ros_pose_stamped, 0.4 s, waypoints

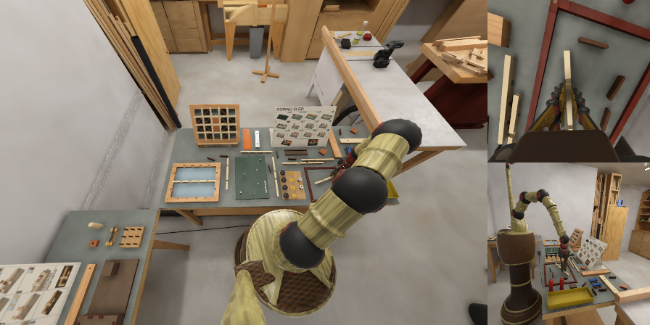R 367 -534 885, 0 -1 -100, -99 -13 0, 11. Base. Camera 42 168 1886, 48 -10 -87, -22 -98 0
pose: {position: {x: 0.3669, y: -0.5336, z: 0.8854}, orientation: {x: 0.752, y: -0.659, z: 0.002, w: 0.001}}
gripper: {position: 0.0112}
base: {forward: 0.0000, left: 0.0000, turn_left: 0.000}

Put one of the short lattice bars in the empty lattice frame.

pose: {position: {x: 0.3724, y: -0.5076, z: 0.9496}, orientation: {x: 0.765, y: -0.645, z: 0.003, w: 0.002}}
gripper: {position: 0.0004}
